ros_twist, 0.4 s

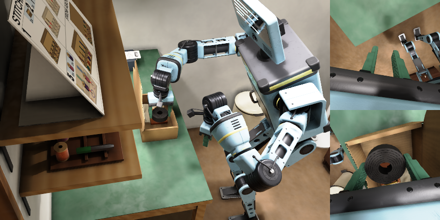R 571 0 124, 0 2 -100, 100 3 0, 76. L 412 244 194, 0 0 -100, -60 -80 0, 30. Base. Camera 783 1159 1255, -15 -72 -68, -99 15 5

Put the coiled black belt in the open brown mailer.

right_twist: {linear: {x: -0.002, y: 0.001, z: -0.034}, angular: {x: 0.00, y: 0.00, z: 0.00}}
right_gripper: {position: 0.064}
left_twist: {linear: {x: 0.000, y: 0.000, z: 0.000}, angular: {x: 0.00, y: 0.00, z: 0.00}}
left_gripper: {position: 0.030}
cmd_vel: {linear: {x: 0.000, y: 0.000}, angular: {z: 0.000}}
